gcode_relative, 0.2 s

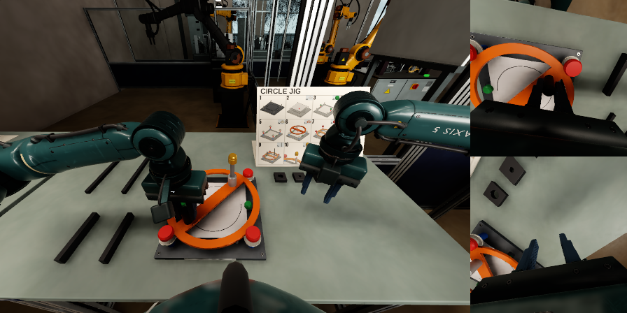R 368 -201 955, 0 0 -100, -51 -86 0, 43. L 324 115 936, 0 0 -100, 8 100 0, 22. Base. Head 0 38. Camera 116 0 1268, 79 0 -61, 0 -100 0

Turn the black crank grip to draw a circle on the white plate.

T2 G91 G1 X21.6 Y15.3 Z0.0 A-0.2 B0.1 C-14.5 S20.5
